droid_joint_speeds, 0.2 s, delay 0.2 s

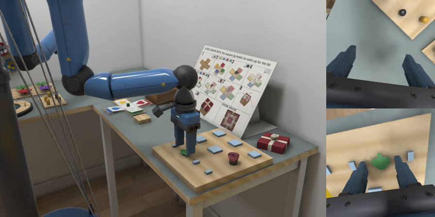R joints 50 -6 104 0 -98 -35, 281 -459 54, 0 0 -100, 27 96 0, 54. L joints 29 -4 115 0 -111 -15, 361 373 128, 0 0 -100, -25 97 0, 94. Torso joints 752. Base. Camera -368 -1041 533, 64 67 -37, 71 -70 -3

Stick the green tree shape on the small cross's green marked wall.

[0.01, 0.00, -0.02, 0.00, 0.02, -0.01, 0.50, 0.00, 0.00, 0.00, 0.00, 0.00, 0.00, 0.00, 0.000, 0.000, 0.000, 0.00]
